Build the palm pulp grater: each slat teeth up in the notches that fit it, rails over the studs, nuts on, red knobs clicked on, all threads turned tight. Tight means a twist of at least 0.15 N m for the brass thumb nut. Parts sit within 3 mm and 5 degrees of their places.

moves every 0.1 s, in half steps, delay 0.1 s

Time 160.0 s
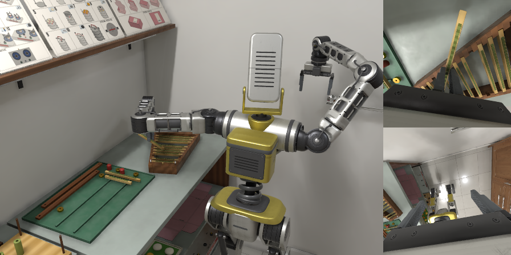C525 R640634632500600500590500457110e664594566 L448715678500600500573500568011e447656606

L555500580500458500500
L557500583500454500500
L558500586502454501500
L558502586502454501500
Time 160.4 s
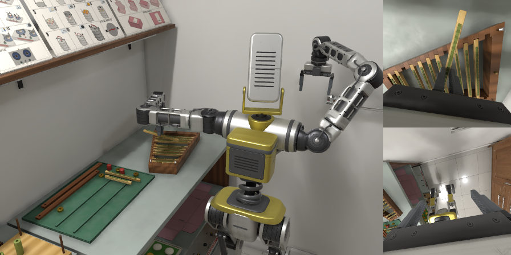C525 R640634632500600500590500457110e664594566 L460715696500600500547500589011e451654625

L557504583500456500500
L555510580500460500500
L549516574502466501500
L538526558503480499500
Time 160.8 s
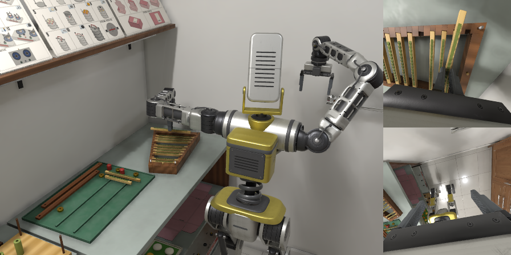C525 R640634632500600500590500457110e664594566 L471717712500600499521501598011e458654640

Re500500500 L525534536503490499500e532500540
L512530519
L505520508500500500500
hold
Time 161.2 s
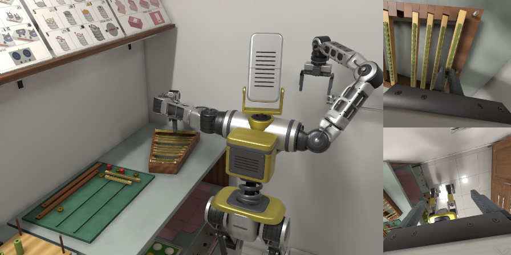C525 R640634632500600500590500457110e664594566 L476724719500600500513500599011e466654649

L498502499500500500500
L498500499
hold
hold
hold
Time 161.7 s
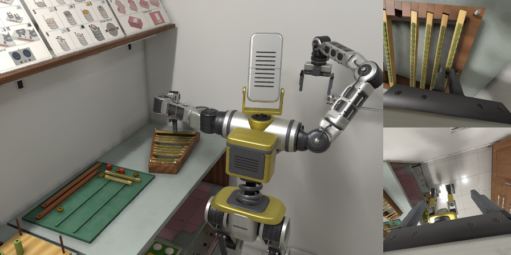C525 R640634632500600500590500457110e664594566 L476724719500600500513500599011e466655649

hold
L503500499
L504502500
L503506499
L503508499
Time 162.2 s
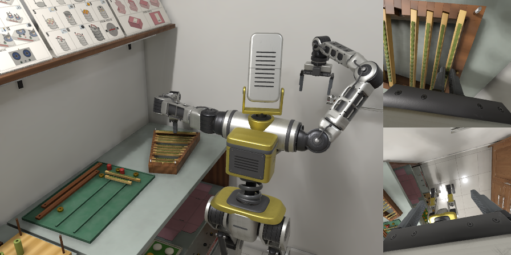C525 R640634632500600500590500457110e664594566 L476725719500600500513500599011e466655649

L500508500
L500508500
L500510500
L500510500
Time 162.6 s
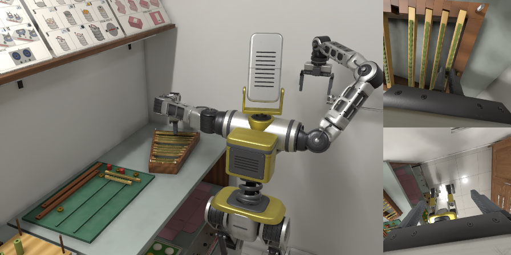C525 R640634632500600500590500457110e664594566 L476726719500600500513500599011e466655650

L500508500
hold
hold
L500500500500500500510
hold
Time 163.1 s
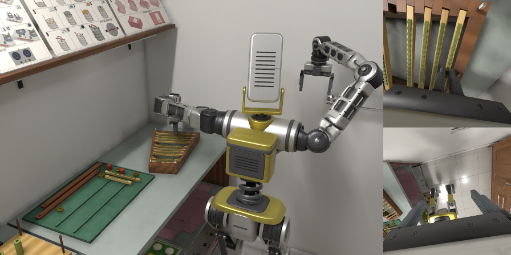C525 R640634632500600500590500457110e664594566 L476728719500600500513500599011e466655650

hold
hold
hold
L500492500
L500480500
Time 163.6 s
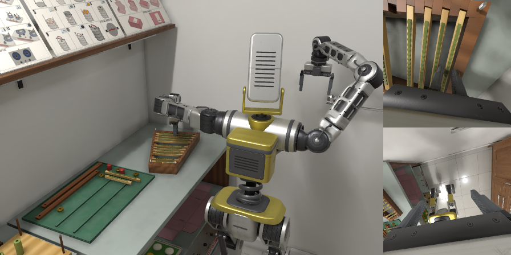C525 R640634632500600500590500457110e664594566 L476728719500600500513500599021e466655650

L499466497
L498456492500502500500
L494454475500506500500
L486460457500508500500
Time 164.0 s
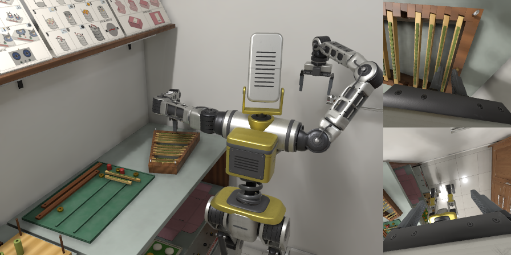C525 R640634632500600500590500457110e664594566 L476720718500600500515500599021e465654648

L485478451
L489494456500502500500
L493500468
L495500481
